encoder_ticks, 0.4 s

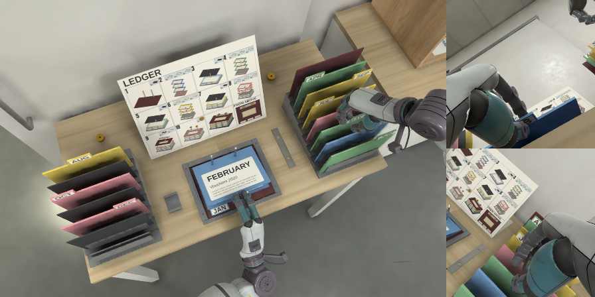R joints 101 60 -55 98 71 -72 17, 817 -349 243, 6 0 -100, 95 29 6, 13, tips 21 41 153, 34 75 155, 9 75 154. L joints 76 30 -88 101 -74 -80 108, 770 -18 52, 99 -5 -13, -12 2 -99, 0, tips 21 -48 152, 31 -67 154, 3 -67 153. Torso joints 425. Base. Camera 539 124 1114, 35 -13 -93, -36 -93 -1
3198,2727,1418,3161,2858,1231,2241,13,21,41,153,34,75,155,9,75,154,2909,2390,1048,3196,1209,1143,3281,0,21,-48,152,31,-67,154,3,-67,153,425,0,0,2048

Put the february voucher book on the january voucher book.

3171,2811,1425,3176,2796,1263,2346,13,21,41,154,33,74,155,9,74,155,2910,2398,1055,3221,1254,1158,3250,0,24,-72,141,29,-55,148,6,-64,152,424,0,0,2048
